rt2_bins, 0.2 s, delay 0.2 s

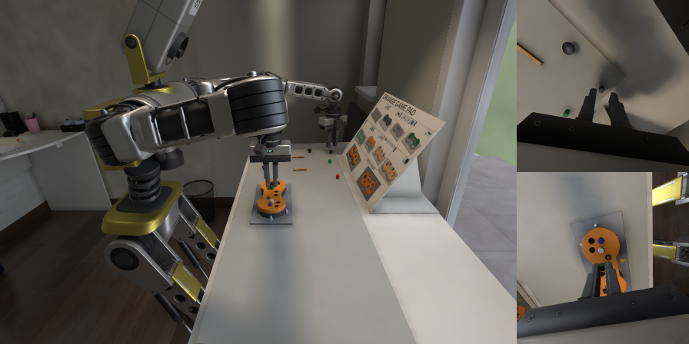R 334 -7 98, -1 -1 -100, -100 1 1, 10. L 575 422 52, 0 0 -100, 87 49 0, 24. Base. Camera 375 -712 470, -10 90 -43, 99 8 -7

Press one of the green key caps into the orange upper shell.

0 129 130 123 128 128 128 255 128 128 128 128 128 128 200 128 128 128
